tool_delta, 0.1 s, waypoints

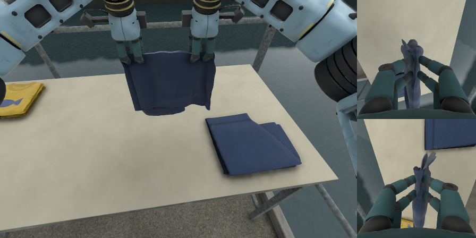R 60 248 468, -2 97 26, 9 26 -96, 3, tips 18 -5 129, 19 15 130, -19 17 130, -19 -4 131. L -124 248 450, -2 97 26, -9 -26 96, 3, tips 18 9 130, 19 -10 131, -19 -11 130, -19 8 130. Base. Head -6 49. Camera 588, 0 75 66, 100 -1 0

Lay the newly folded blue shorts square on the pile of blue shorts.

R503501500500499500497t500519489i500470482m500470484r500531478 L496500498501501500497t500479489i500532479m500529483r500471481 B497477484 E499500
